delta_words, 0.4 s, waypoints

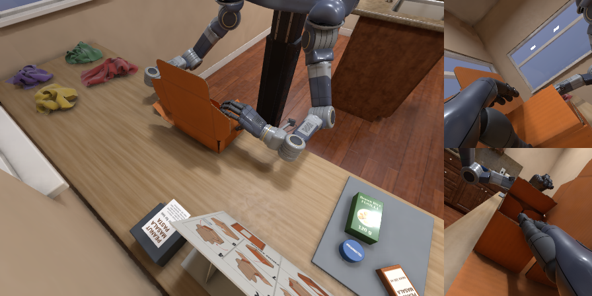R -162 627 700, 44 86 -26, 61 -50 -62, 28, tips 55 104 74, 26 140 101, 4 154 102, -17 145 98, -40 124 84. L 26 505 539, -69 50 52, 40 87 -30, 93, tips 15 9 124, 21 -100 126, 4 -100 126, -12 -100 121, -28 -99 105. Base. Camera 638, -2 79 61, 100 2 0

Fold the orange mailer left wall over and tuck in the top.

R right 1 down 3 away 1 tipaway 1 open 1t501499502i500500499m500499501r500500500l499497503 L left 3 down 6 away 2 cw 1 close 18t500500500i500519500m500519500r500514500l500516504 B500500500
